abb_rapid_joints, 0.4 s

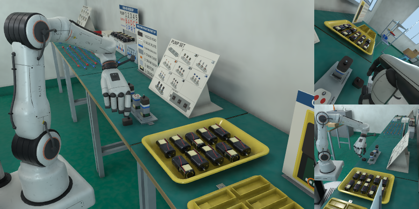R joints -26 3 112 -63 114 103, 437 67 50, -1 0 -100, -33 -94 0, 21, tips 24 37 154, 24 97 156, 9 62 105, -14 57 94, -30 56 84. Torso joints 308. Base. Camera -145 -846 585, 59 69 -42, 76 -65 -2
MoveAbsJ [-26.5,3.4,111.7,-62.5,114.1,102.9], vmax, fine, tool0;
g_MoveTo 21.5;
Set_thumb [23.9,36.5,154.5];
Set_index [23.8,96.8,156.1];
Set_middle [9.0,61.8,105.3];
Set_ring [-14.2,56.9,93.7];
Set_little [-30.2,55.7,84.4];
Set_torso [308.3];
Set_base [0.0,0.0,0.0];

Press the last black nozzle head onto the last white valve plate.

MoveAbsJ [-26.4,3.7,111.9,-62.1,113.5,103.1], vmax, fine, tool0;
g_MoveTo 21.8;
Set_thumb [24.1,36.5,154.3];
Set_index [23.7,96.9,156.1];
Set_middle [9.3,61.9,105.1];
Set_ring [-14.3,57.3,93.8];
Set_little [-29.6,55.7,84.5];
Set_base [0.0,-0.2,0.0];
